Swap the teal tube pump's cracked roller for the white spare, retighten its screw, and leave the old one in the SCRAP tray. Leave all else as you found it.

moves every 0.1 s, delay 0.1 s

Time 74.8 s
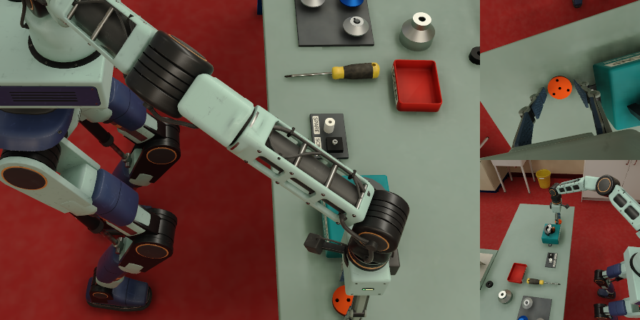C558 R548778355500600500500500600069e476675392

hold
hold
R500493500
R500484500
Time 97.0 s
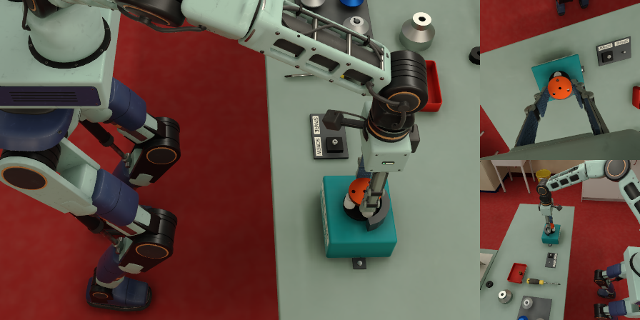C558 R555749393500600500499500600053e474647407

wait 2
R500503500
R500505500
R500507500
R500506500
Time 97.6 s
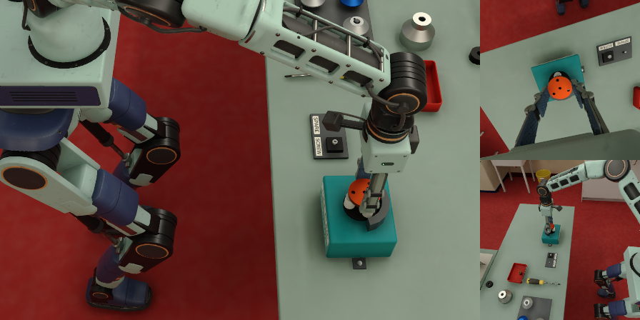C558 R555750393500600500499500600053e475648406

hold
R500501500
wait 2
R500501500500501500516
hold
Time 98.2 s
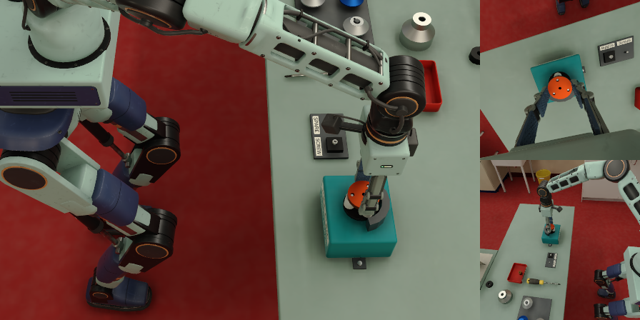C558 R555751393500600500500500600053e475648406

hold
hold
hold
hold
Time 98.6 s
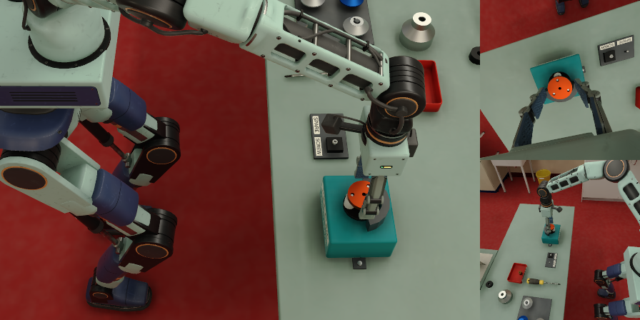C558 R555752393500600500500500600070e475648406

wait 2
R500493500
R500485502500498500460
R499481509500492500460
R497483519500485500460
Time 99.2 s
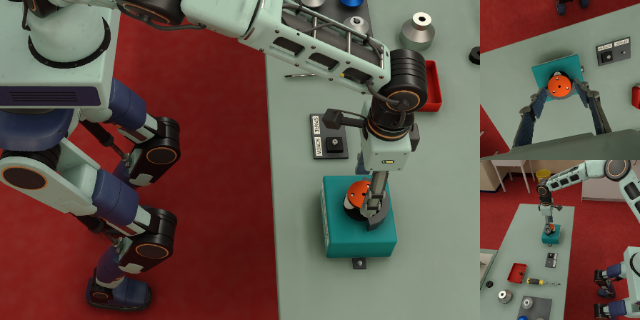C558 R555746395500600500495500600057e474645407

R495490531500476500465e493489504
R494496542500467500500e494491503
R493500547500463501500e497492505
R493501550500461501500e499493506
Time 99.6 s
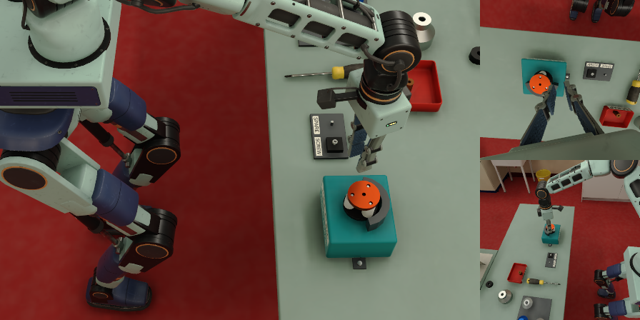C558 R552744412500600500452500587022e471640410

R494504550501461500500
R493509548501462500500
R494522538501470500500
R496535529501478500500
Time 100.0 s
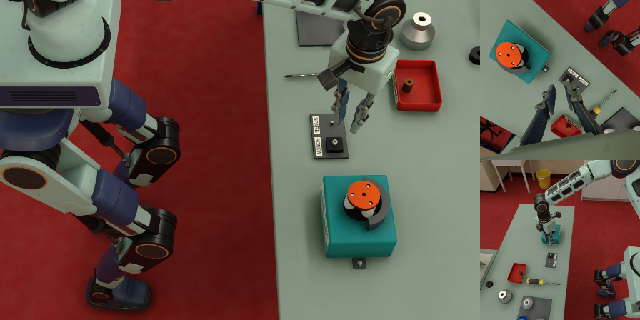C558 R550749432500600500413501550022e473640412

R498544516501487501500e517522496
R499544506500495500500e516523495
R499534502
R500521501500500500500
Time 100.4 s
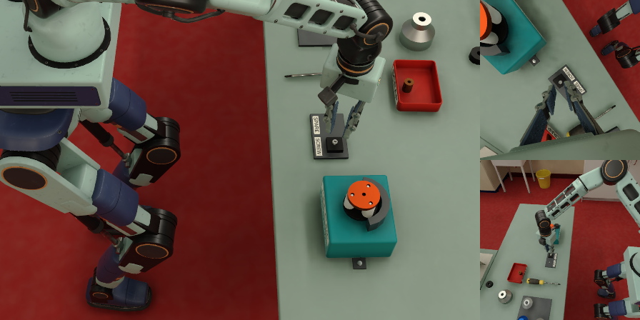C558 R549766436500600500408500539022e480649411

R501509500
R500503499
hold
hold
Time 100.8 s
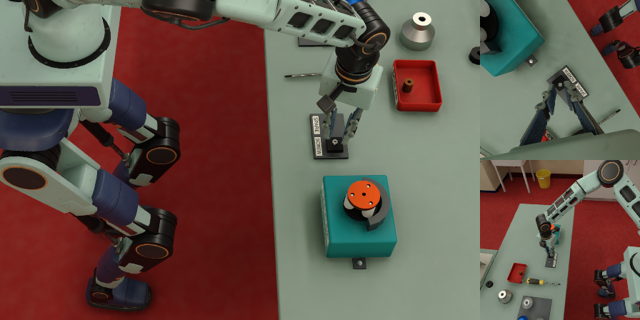C558 R549769437500600500408500539022e481650411

hold
R499504499
R498508498
R498510498
R499509499
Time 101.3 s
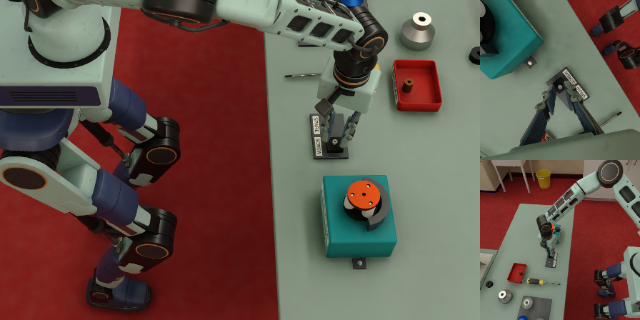C558 R549771436500600500408500539022e481651410

R500506500
hold
hold
R500500500500500500478
